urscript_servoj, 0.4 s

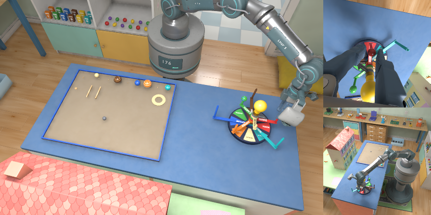R joints -51 56 53 -9 67 154, 525 557 143, 15 -4 -99, 97 -17 15, 30. Torso joints 120. Base. Camera 1154 190 1009, -54 -14 -83, -22 97 -1
servoj([-0.8909, 0.9860, 0.9287, -0.1505, 1.1643, 2.6877])
rq_move(171)
set_torso([0.120])
set_base([0.000, 0.000, 0.0000])

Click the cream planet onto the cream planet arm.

servoj([-0.8823, 0.8905, 0.8889, -0.1434, 1.2980, 2.6756])
set_base([0.000, 0.000, -0.0001])
